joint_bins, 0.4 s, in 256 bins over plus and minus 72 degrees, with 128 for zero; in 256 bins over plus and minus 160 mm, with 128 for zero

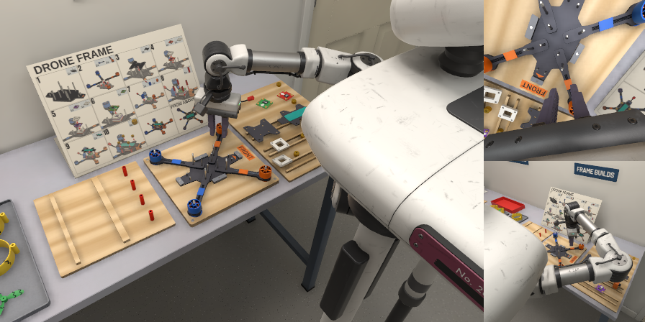R joints 51 93 -81 115 -84 97 -68, 681 52 80, 1 0 -100, 74 67 0, 22. Torso joints 600. Base. Camera -48 486 800, 58 -41 -70, -56 -83 2

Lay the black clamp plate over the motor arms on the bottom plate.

148 128 130 127 129 130 152 132 128 128 128 128
